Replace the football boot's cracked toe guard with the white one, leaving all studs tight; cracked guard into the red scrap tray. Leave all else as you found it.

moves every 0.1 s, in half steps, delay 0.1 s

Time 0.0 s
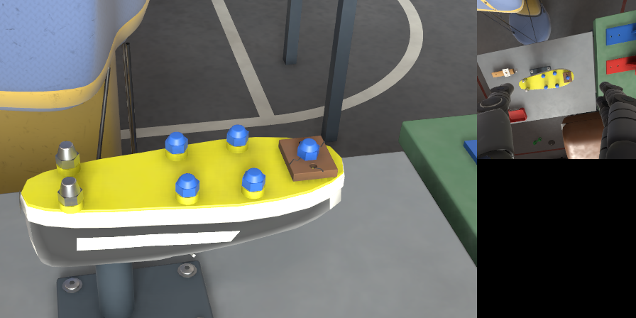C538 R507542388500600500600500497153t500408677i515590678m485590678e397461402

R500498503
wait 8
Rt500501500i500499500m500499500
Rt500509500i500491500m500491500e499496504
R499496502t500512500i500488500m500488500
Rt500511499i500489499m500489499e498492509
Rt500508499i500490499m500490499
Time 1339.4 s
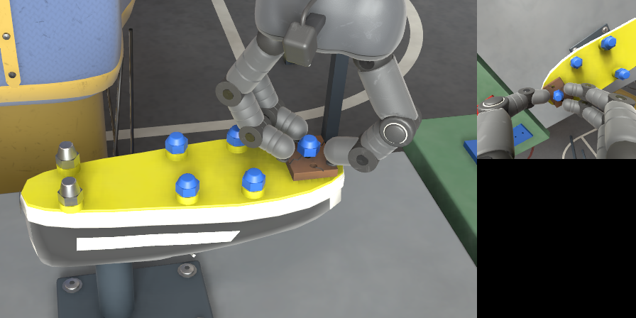C538 R521597381500600500410500543021t500478659i515521660m485521660e417463397

R499498502498504499500t500506500i500496500m500495500
Ri500495500
Rt500506500i500495500m500494500
Rt500504500i500495500m500494500
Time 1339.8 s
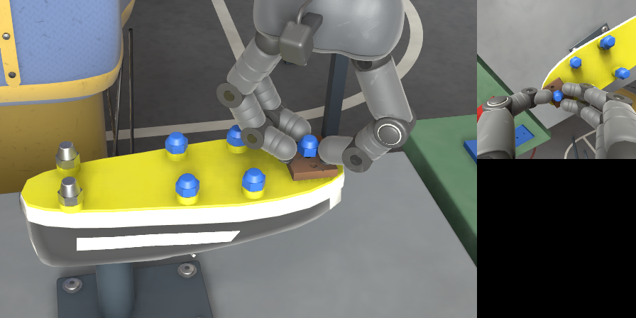C538 R520597381500600499410501544012t500483659i515517660m485517661e416463397

Rt500499500i500495500m500494500
Rt500497500i500495500m500494500
Ri500495500m500494499
Ri500495500m500494499
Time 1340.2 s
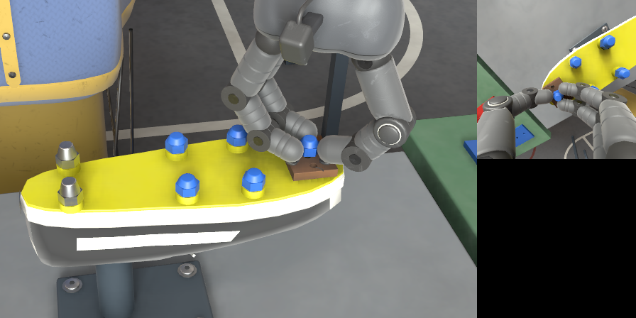C538 R520597381500600499410500544007t500482659i515512660m485511661e416463397

Rt500502499i500499499m500498498
R502498501500498500500t500504498i500499498m500498498
Rt500505497i500498498m500496497
R502498501500498500500t500504498m500497498
R500498500500498500500t500500501i500499500m500499500
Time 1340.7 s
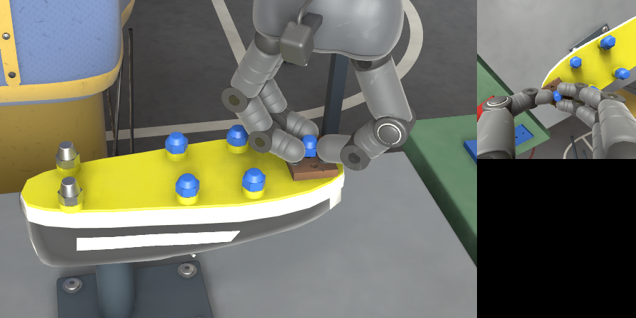C538 R520597381500600500410500543005t500484658i515511660m485510660e416463397

Rt500497501i500501501m500501501
Rt500496501i500502501m500502501
Rt500495500i500504500m500504500
R500498503t500495500i500505500m500505500
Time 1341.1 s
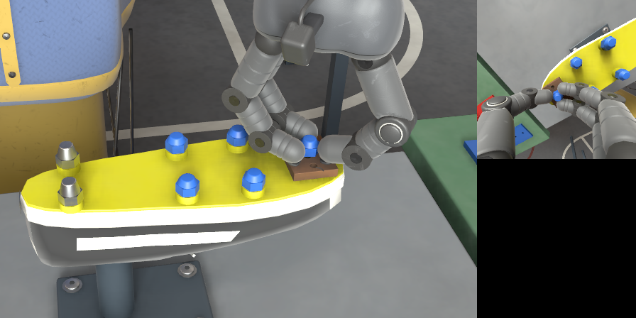C538 R520597381500600500410501543008t500482659i515511660m485511661e416463397

Rt500496500i500510500m500510500
Rt500499500i500507500m500510499
R499498502m500506499
Rt500501500m500501500
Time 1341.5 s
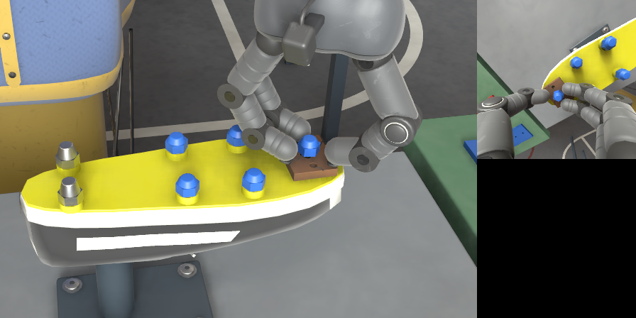C538 R521597381500600500410500543021t500477659i515520660m485520661e417463397

hold
hold
R500498503500502500500m500499500
R500498503500504500500t500505500i500495500m500495500
R499498502500504500500m500494500
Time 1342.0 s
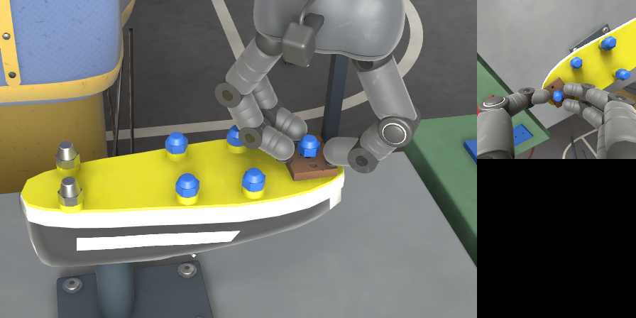C538 R521597381500600500410500544021t500478659i515521660m485521660e417463396

Ri500495500
Rt500503500i500495500m500494500
Rt500503500i500495500m500494500
Rt500503500i500495500m500494500
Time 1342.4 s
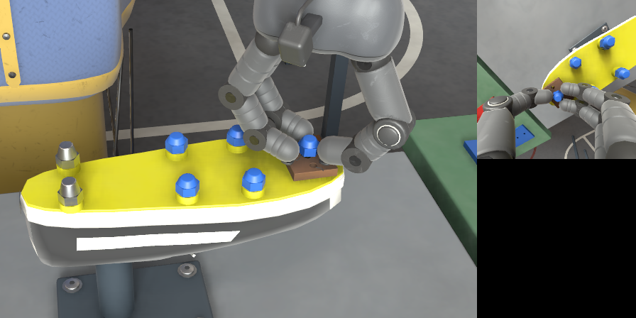C538 R520597380500600500411500545010t500483659i515515660m485515661e416464396

Rt500499500i500495500m500494500
Ri500495500m500494499
Rt500502499i500499499m500498498
R502500501500498500500t500505497i500499498m500498497
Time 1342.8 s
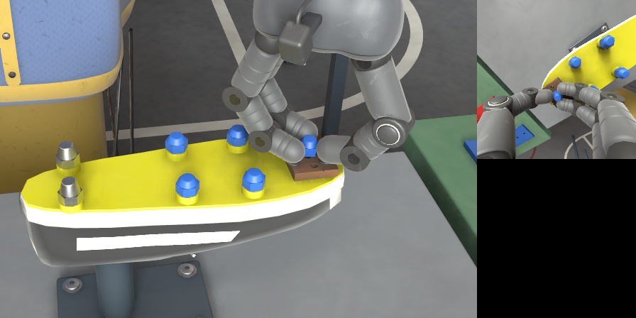C538 R520597381500600500411500545005t500483659i515510661m485511662e416463396

R502498501500496500500t500506497i500498498m500497497
Rt500504498i500498499
Rt500501500i500499500m500498500
Rt500498501i500500501m500500501
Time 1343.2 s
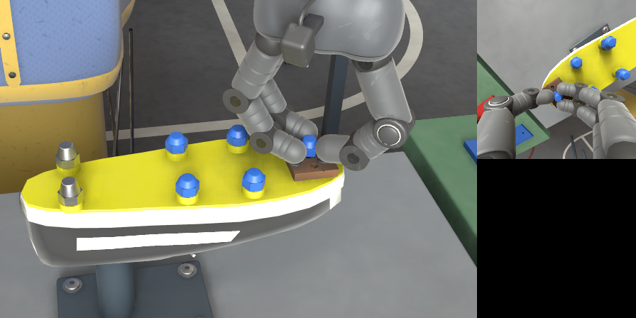C538 R520597381500600500410500543004t500485658i515510660m485511660e416463396

Rt500497500i500502500m500502500
Rt500496500i500503500m500503500
Rt500495500i500505500m500504500
Rt500495500i500511500m500509499
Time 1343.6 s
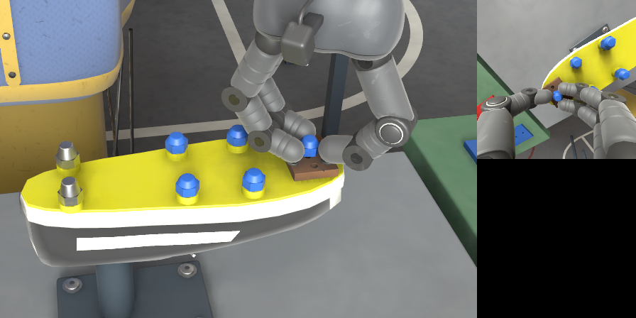C538 R521597381500600500410500543011t500480659i515513660m485514661e416463396

R499498502500498500500t500498500i500508500m500508499
Rm500505499
R500498503i500501500m500501500
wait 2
R500498503500502500500
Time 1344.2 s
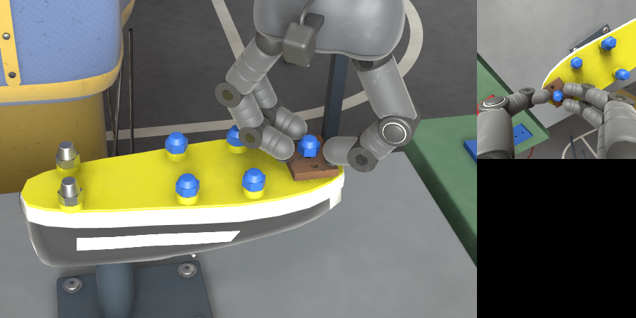C538 R521597381500600500409500542021t500478659i515521661m485521660e416463396

R500500503500504500500t500504500i500496500m500496500
Rt500505500i500494500m500495500
Rt500505500m500495500
Rt500504500i500495500m500495500
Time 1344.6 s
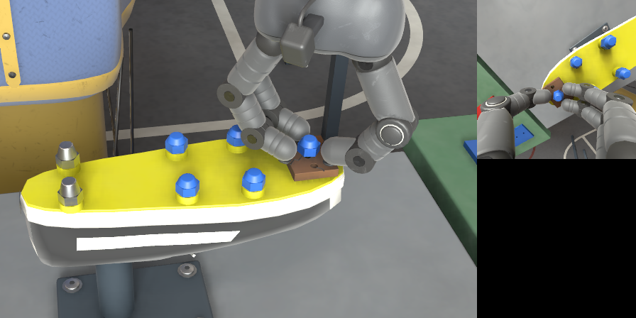C538 R521597381500600500410500544015t500481659i515518660m485518660e416464396

Rt500503500i500494500m500495500
Rt500500499m500495500
R499498502t500498500i500494500m500495500
Ri500500499m500494500
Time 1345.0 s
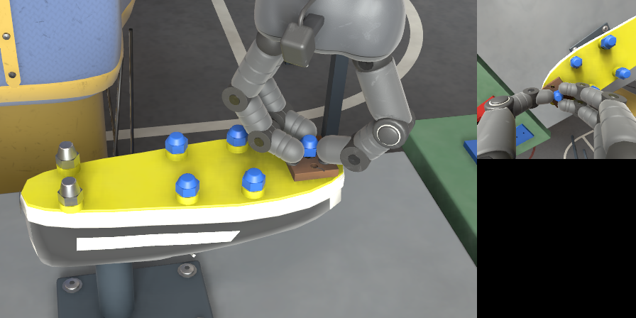C538 R521597381500600500410500544006t500484659i515512661m485513661e416464396

Rt500501499i500499499m500499499
Rt500503498i500498498m500499498
Rt500505497i500496498m500497497
Rt500503499i500497499m500497498
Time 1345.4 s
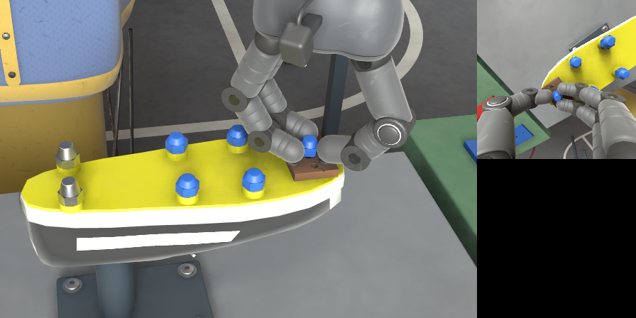C538 R520597381500600500410500544005t500484658i515511660m485511660e416464396

R500496503500498500500i500497499
Ri500499499m500498499
Rt500500499i500500499m500499500
Rt500499500i500502500m500502500
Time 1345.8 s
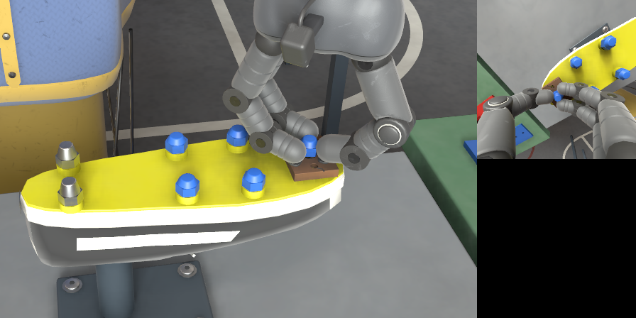C538 R521597381500600500410500543006t500483658i515512660m485512660e416464396

Rt500497500i500503500m500503500
Rt500496500i500504500m500504500
Rt500494500i500509500m500508500
Rt500497500i500508500
hold
Ri500502500
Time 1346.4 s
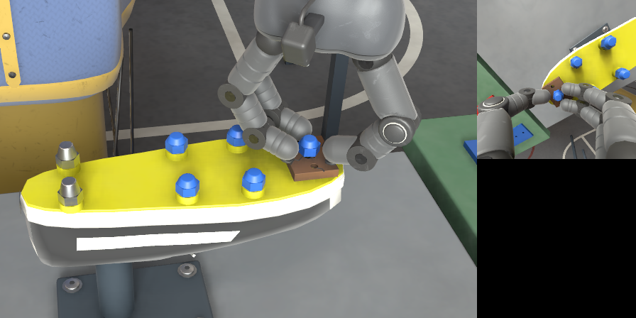C538 R521597381500600500410500543018t500478658i515519660m485519660e416464396

hold
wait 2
R500498500499502502500t500505501i500496500m500496500
R500498500499504502500i500495500m500495500
Rt500505500i500495500m500495500
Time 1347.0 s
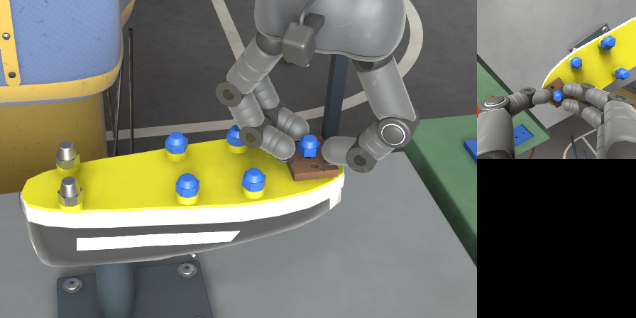C538 R521597380500600500410500544014t500482659i515518660m485518660e417464397

Rt500504500i500495500m500495500
Ri500495500m500495500
Rt500503500i500495500m500495500
Rt500498499i500495500m500494499
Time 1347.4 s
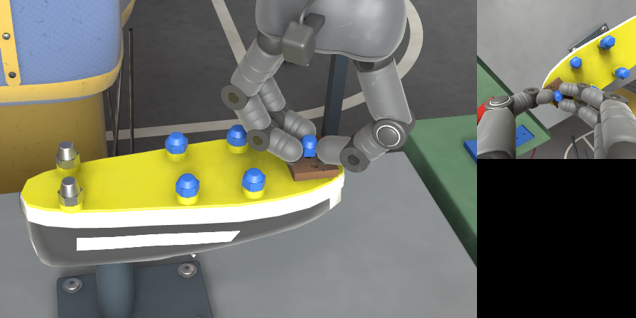C538 R521597380500600500411500545006t500485659i515513660m485514661e417464397

Ri500495500m500494499
Rt500501499i500500499m500498499
R500498503500498500500t500504499i500499499m500498498
R502500501500496500500t500506498i500498498m500497497
Rt500504498m500497498
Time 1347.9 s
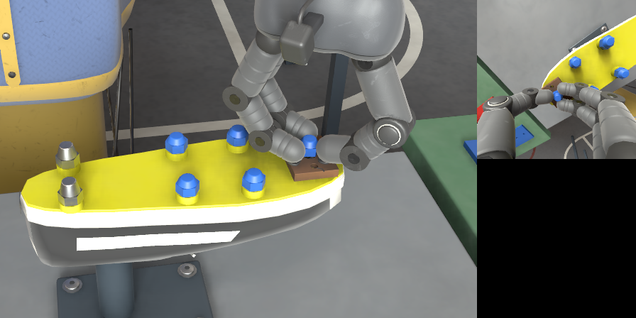C538 R520597381500600500410500544005t500484659i515511660m485512661e417464397

Rt500500499i500499500m500499500
Rt500497501i500501501m500501501
Rt500496500i500502500m500502500
Rt500495500i500504500m500504500
